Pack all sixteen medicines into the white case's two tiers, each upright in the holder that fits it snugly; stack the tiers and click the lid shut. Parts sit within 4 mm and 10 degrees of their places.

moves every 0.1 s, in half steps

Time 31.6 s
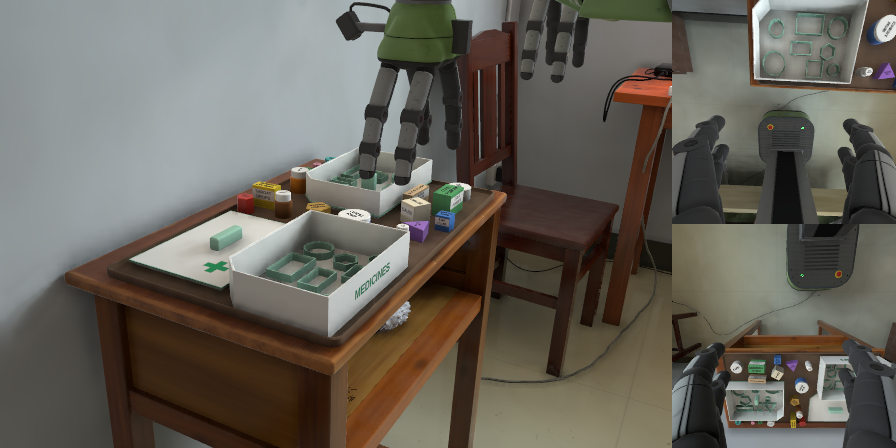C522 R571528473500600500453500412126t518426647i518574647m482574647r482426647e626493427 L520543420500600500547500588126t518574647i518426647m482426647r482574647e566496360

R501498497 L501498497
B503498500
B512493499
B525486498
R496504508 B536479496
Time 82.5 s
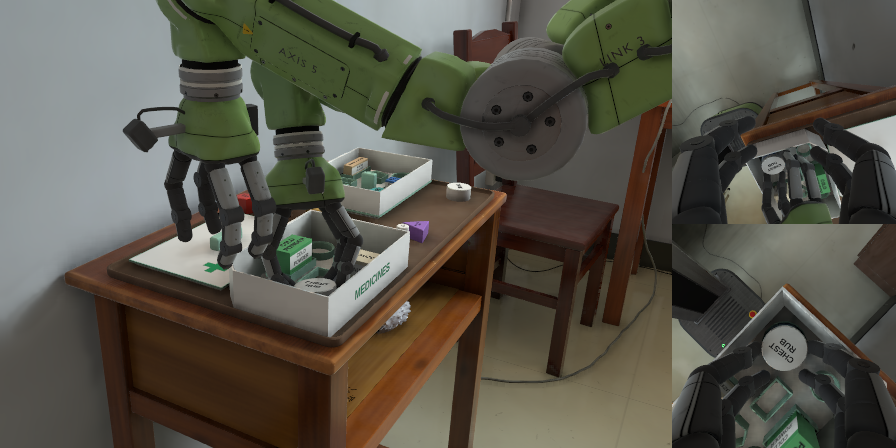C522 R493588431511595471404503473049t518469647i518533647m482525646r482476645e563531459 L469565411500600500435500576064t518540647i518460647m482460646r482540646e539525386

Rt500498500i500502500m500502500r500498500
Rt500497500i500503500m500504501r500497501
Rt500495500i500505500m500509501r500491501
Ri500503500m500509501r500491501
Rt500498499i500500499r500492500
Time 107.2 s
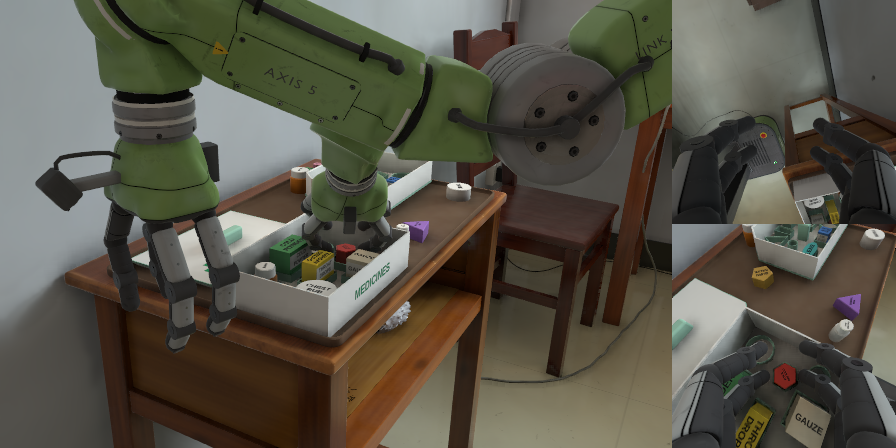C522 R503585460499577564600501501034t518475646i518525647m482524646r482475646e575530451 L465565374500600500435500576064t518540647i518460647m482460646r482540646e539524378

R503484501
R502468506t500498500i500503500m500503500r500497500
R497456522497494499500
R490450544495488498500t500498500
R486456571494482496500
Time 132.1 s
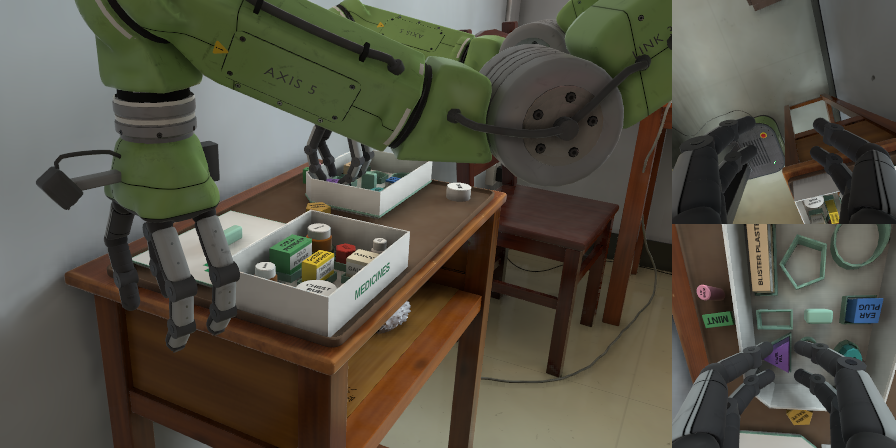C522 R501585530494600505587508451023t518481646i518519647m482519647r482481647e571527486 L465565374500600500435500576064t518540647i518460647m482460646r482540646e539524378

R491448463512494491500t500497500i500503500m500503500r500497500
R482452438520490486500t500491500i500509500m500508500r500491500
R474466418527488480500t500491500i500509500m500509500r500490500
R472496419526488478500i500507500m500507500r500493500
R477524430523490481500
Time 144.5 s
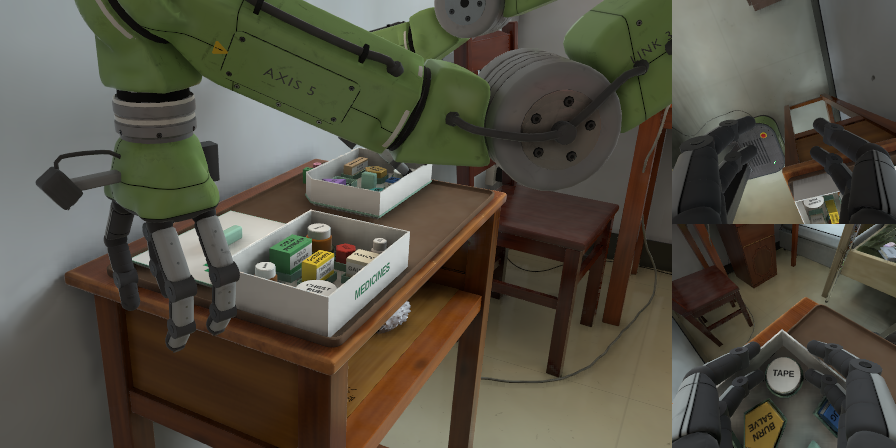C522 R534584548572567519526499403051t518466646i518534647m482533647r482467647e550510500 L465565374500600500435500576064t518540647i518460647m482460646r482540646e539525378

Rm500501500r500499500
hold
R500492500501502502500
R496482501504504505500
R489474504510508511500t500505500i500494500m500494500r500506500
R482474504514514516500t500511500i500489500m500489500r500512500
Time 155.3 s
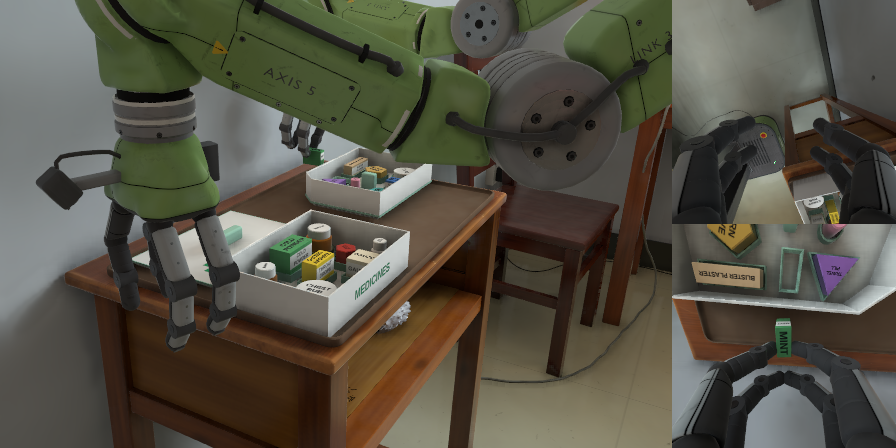C522 R484576553484598507460500408010t518488646i518514646m482506643r482494643e557517502 L465565374500600500435500576064t518540647i518460647m482460646r482540646e539525378

R535408479502508495500
R559454464504514492500
R571510455505516490500
R550552469504512492500
R520572486
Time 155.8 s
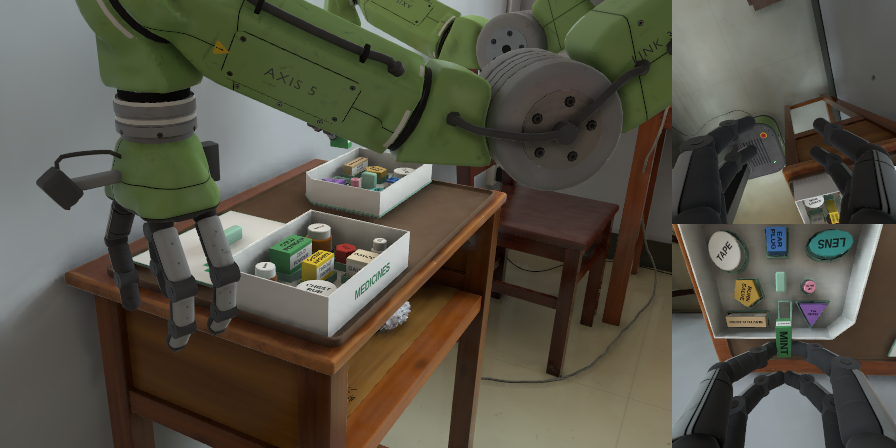C522 R497570545490599512451506413010t518488646i518514646m482506643r482494643e566526494 L465565374500600500435500576064t518540647i518460647m482460646r482540646e539525378

R508568497
R502550499
R502524499
hold
R504498499
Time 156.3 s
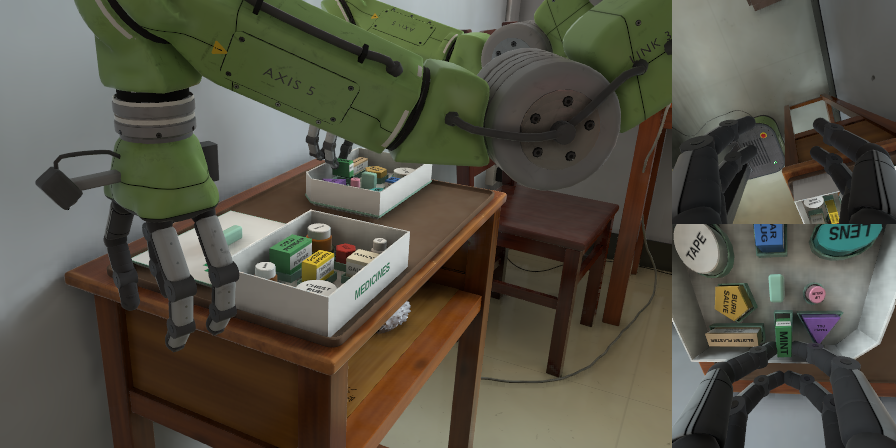C522 R498581544491599512450506413010t518488646i518514646m482506643r482494643e567528493 L465565374500600500435500576064t518540647i518460647m482460646r482540646e539525378

hold
hold
R501500497505500496500
R501500496510500492500
R501502497508500493500
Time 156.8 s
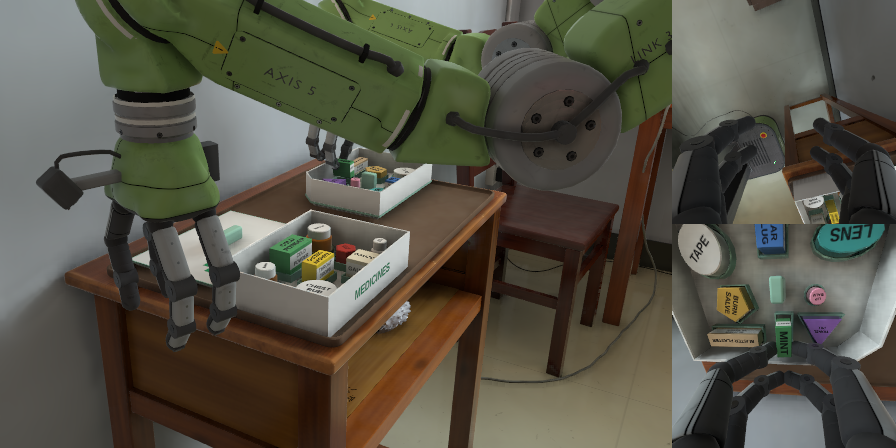C522 R498581544493599515451509414010t518488646i518514646m482506643r482494643e566528492 L465565374500600500435500576064t518540647i518460647m482460646r482540646e539525378

R501506497505500496500
R502512499
R502514499
R502514499
R502512499t500510496i500485494m500492497r500508497
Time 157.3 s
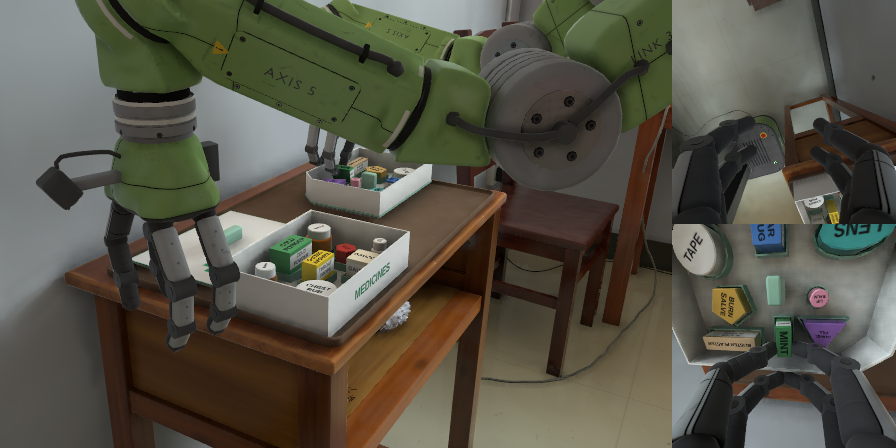C522 R498585544495598518451513414010t518488646i518514646m482506643r482494643e566528491 L465565374500600500435500576064t518540647i518460647m482460646r482540646e539525378

Rt500503499i500495498m500497499r500503499
Rt500499500i500501500m500501500r500499500
Rt500499500i500501500m500501500
Rt500499500i500502500m500502500r500498500
Rt500498500i500502500m500502500r500498500
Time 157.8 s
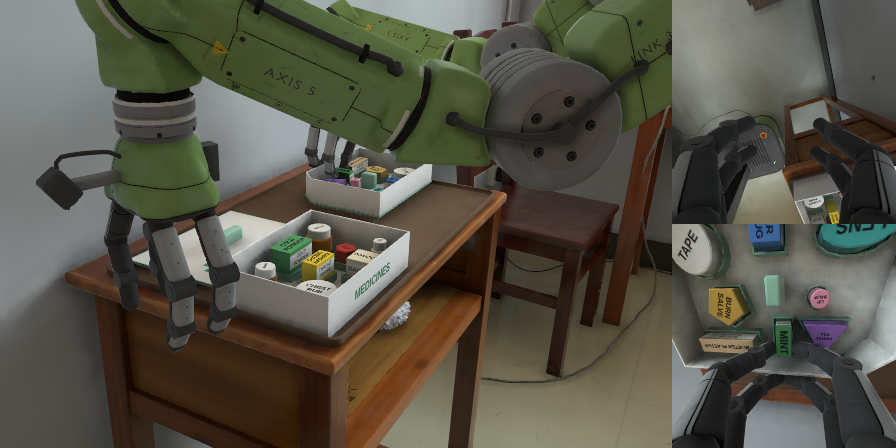C522 R498586544495598518451513414015t518485647i518516646m482507644r482492644e566529491 L465565374500600500435500576064t518540647i518460647m482460646r482540646e539525378

Rt500497500i500503500m500503500r500497500
Rm500505501r500496501
Rt500498500i500501500m500507502r500494502
Rm500507502r500493502
Rt500499500m500506502r500494502
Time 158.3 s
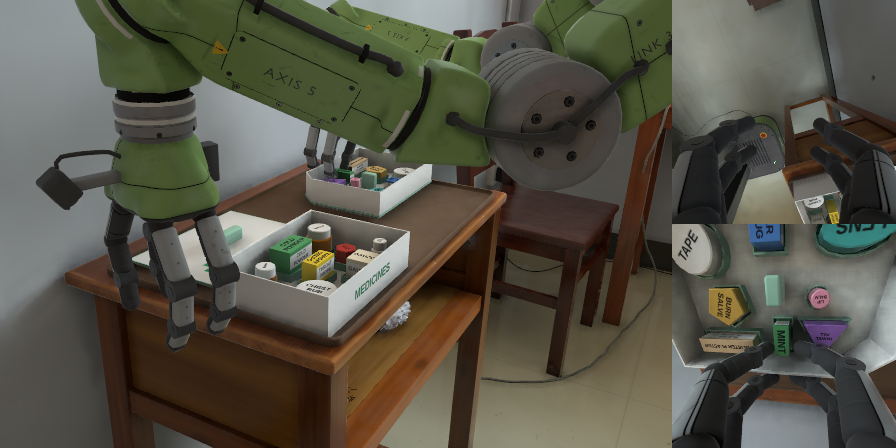C522 R498586544495598518451513414021t518482647i518519646m482515645r482486645e566529491 L465565374500600500435500576064t518540647i518460647m482460646r482540646e539525378

Rr500496501
hold
hold
R502486499m500501500r500499500
R502472499t500502500i500498500m500499500r500502500
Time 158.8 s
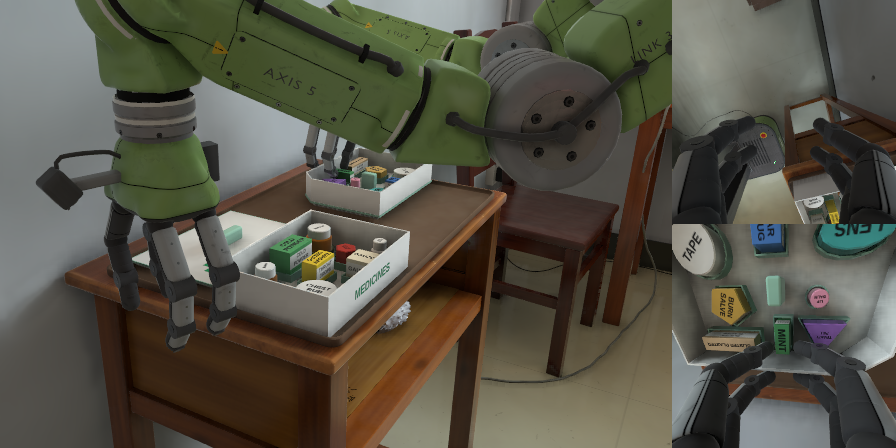C522 R498585544495598518451513414021t518481647i518519646m482518646r482482646e566528491 L465565374500600500435500576064t518540647i518460647m482460646r482540646e539525378

R506458498501500502500t500504499i500495499m500495499r500504499
R513454495500500506500t500502500i500498500m500498500r500501500
R532466488502500518500t500504499i500495499m500495499r500504499
R550486480505498530500t500499501i500501501m500501501r500499501
R557500475504498535500r500499501
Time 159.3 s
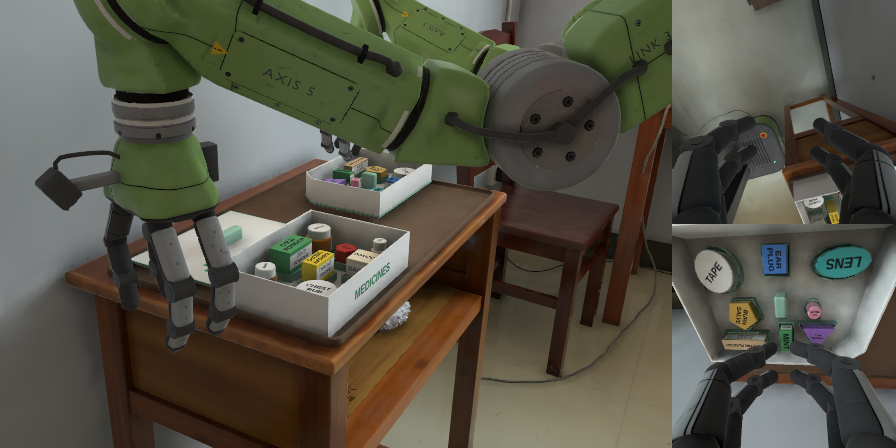C522 R505576541479596520450507414014t518485647i518515646m482515646r482485646e577534486 L465565374500600500435500576064t518540647i518460647m482460646r482540646e539525378

R552510479503498533500
R541518483503498526500t500499500i500501500m500501500
R529520487502500518500
R515514495502500510500
hold
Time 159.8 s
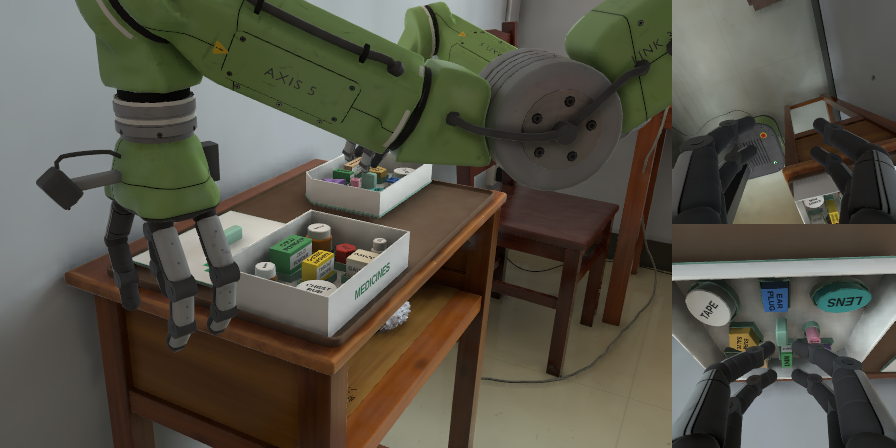C522 R513580538462590522450500413017t518483647i518516647m482516647r482484647e594541476 L465565374500600500435500576064t518540647i518460647m482460646r482540646e539525378

R502500499
hold
R502500499
R503510501
R504520501
R502520499
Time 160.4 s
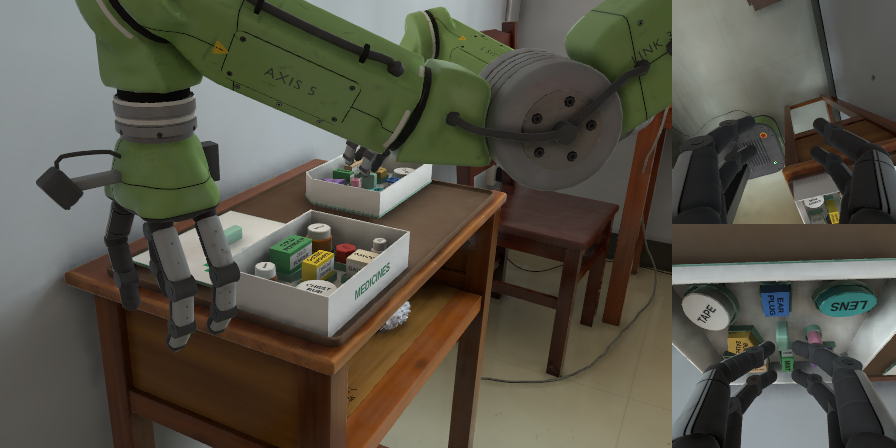C522 R513582538462590522450500413017t518483647i518516647m482516647r482484647e595542475 L465565374500600500435500576064t518540647i518460647m482460646r482540646e539525378

R502518499
R502512499
R502508499
hold
hold
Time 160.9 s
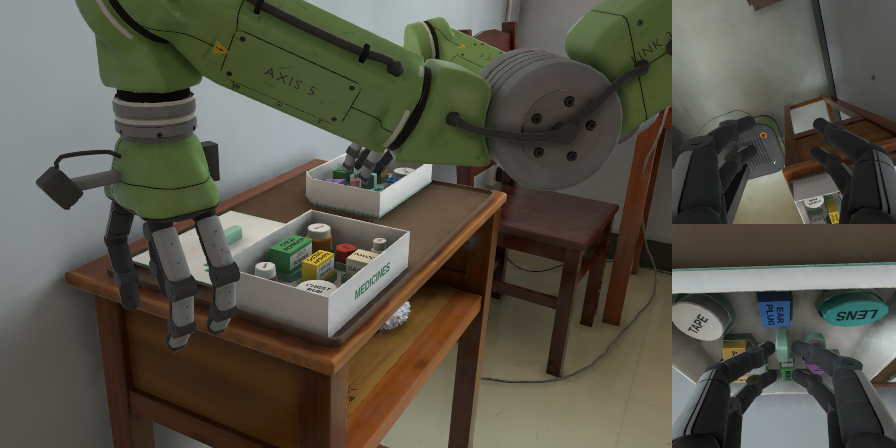C522 R513585538462590522450500413017t518483647i518516647m482516647r482484647e595542475 L465565374500600500435500576064t518540647i518460647m482460646r482540646e539525378

Rt500504500i500497500m500497500r500503500
Rt500506500i500495500m500495500r500505500
Rt500506500i500495500m500495500r500505500
Rt500500499i500495500m500495500r500505500
Ri500499499m500495500r500505500
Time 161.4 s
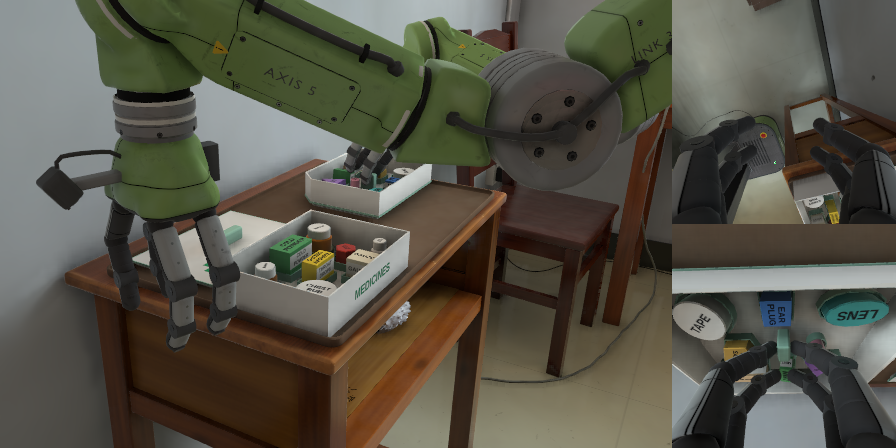C522 R513585538462590522450500413012t518486647i518513648m482511647r482489647e595542475 L465565374500600500435500576064t518540647i518460647m482460646r482540646e539525378

Rm500495500r500505500
Rm500494500r500506500
Rt500508497i500489496m500491496r500509496
Rt500520491i500473486m500476485r500524485
Rt500530483i500461474m500463471r500536472
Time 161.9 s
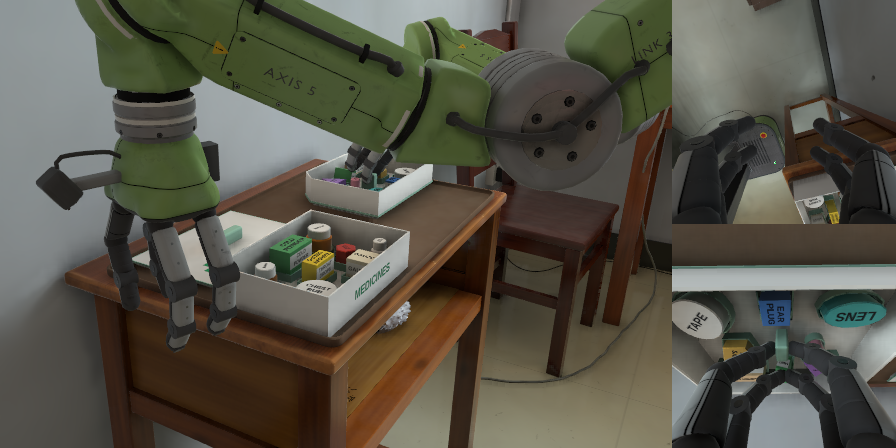C522 R513585538462590522450500413009t518486646i518511646m482506646r482495646e595542475 L465565374500600500435500576064t518540647i518460647m482460646r482540646e539525378

R502498499t500531481i500459471m500461469r500537470
R502486499t500526486i500466479m500468478r500530479
R500470494t500522489i500470483m500472482r500526483
R496456478t500525486i500466479m500468478r500530479
R492452456t500528484i500463475m500465474r500533475
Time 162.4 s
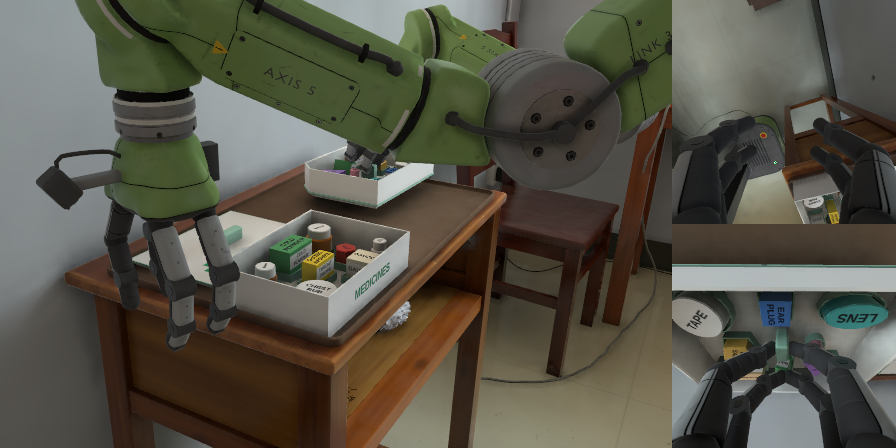C522 R512579534462590522450500413008t519487646i518510646m482506645r482496645e595542475 L465565374500600500435500576064t518540647i518460647m482460646r482540646e539525378

R486452433t500530481i500460471m500462470r500536471
R483456417t500530482
R480464405m500462471r500536472
R479470401
R479474401
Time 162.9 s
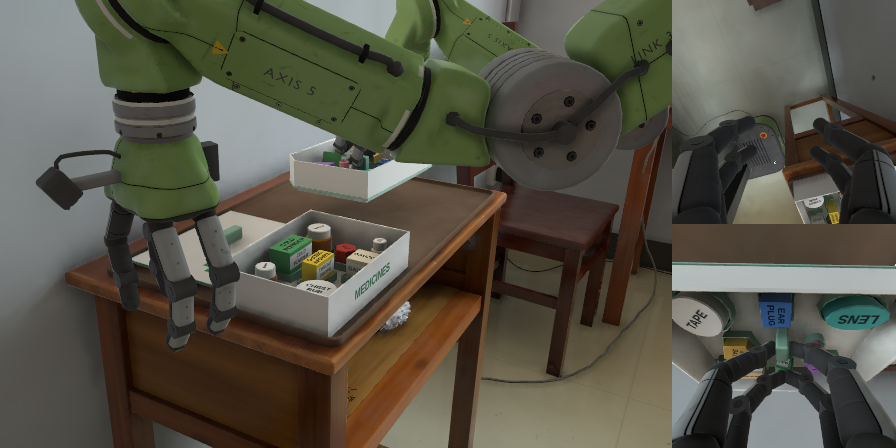C522 R507570510462590522450500414007t519487646i518510645m482505645r482496644e597541470 L465565374500600500435500576064t518540647i518460647m482460646r482540646e539525378

R479476401
R479480401
R480482399
R480484399
R479486401
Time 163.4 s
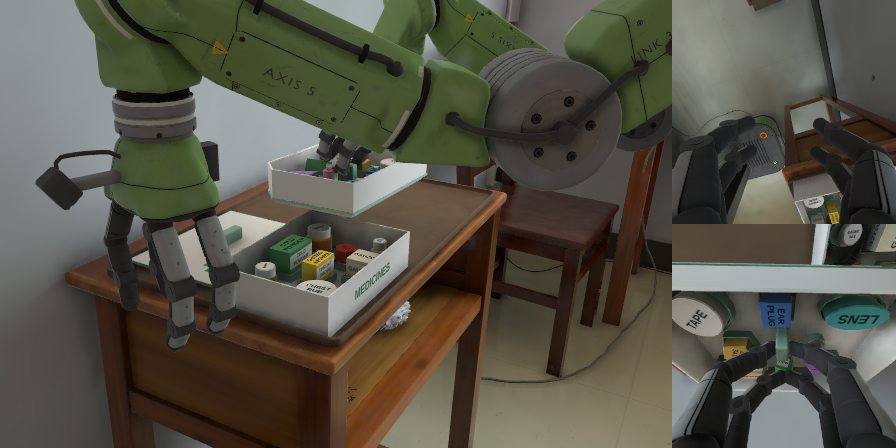C522 R501565483462590523450501414007t519487646i518510645m482505645r482496644e595541466 L465565374500600500435500576064t518540647i518460647m482460646r482540646e539525378

R479488401
R480490399
R481494401
R482498402
R483502413
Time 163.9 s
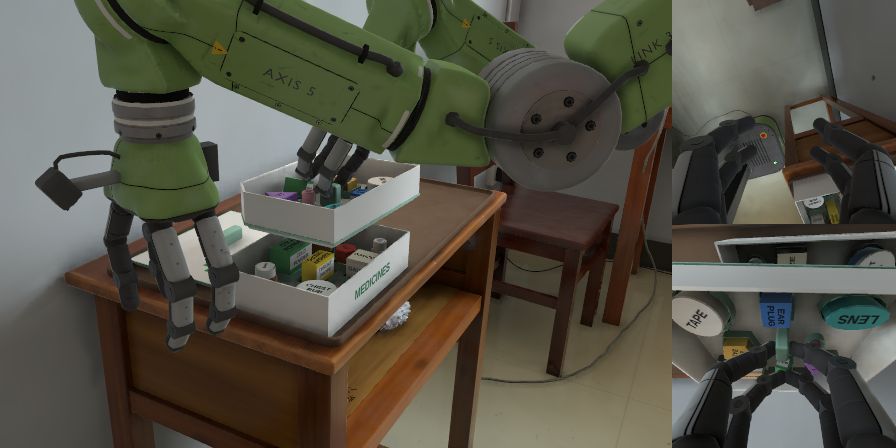C522 R495564458462590523450501414007t519487646i518510645m482505645r482496644e588539461 L465565374500600500435500576064t518540647i518460647m482460646r482540646e539525378

R487506428498498501500
R492514448
R495516470
R500508487
R503502497
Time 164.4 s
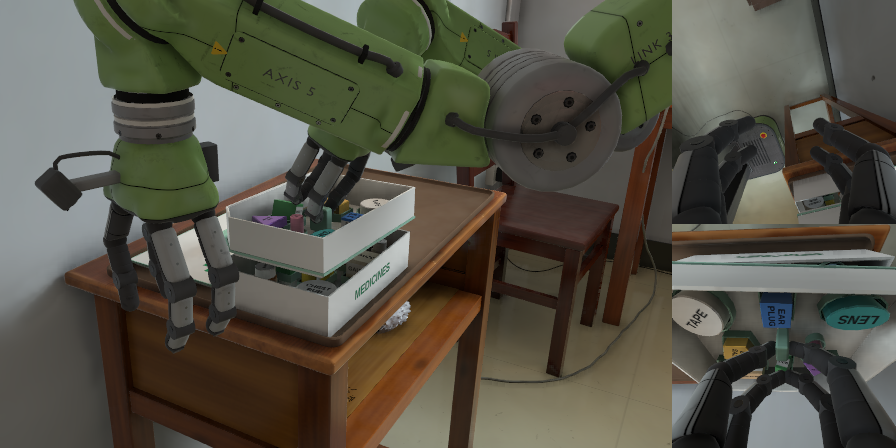C522 R492568446462590522450500413007t519487646i518510645m482505645r482496644e584538457 L465565374500600500435500576064t518540647i518460647m482460646r482540646e539525378

hold
hold
hold
R502504499505494502500
R504512499508492504500
R506514500506494504500t499530482i501459471
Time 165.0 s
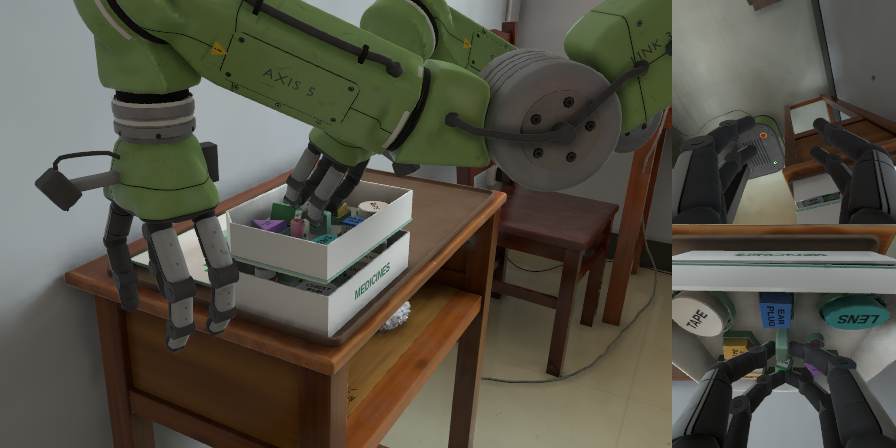C522 R492569445460589523453502412007t519487646i518510645m482505645r482496644e585539457 L465565374500600500435500576064t518540647i518460647m482460646r482540646e539525378

R504510501i501459471
R503510501i501459471
R503508501i501459471
R503506501i501459471
R503506501t500523488i501467480m500470480r500529480
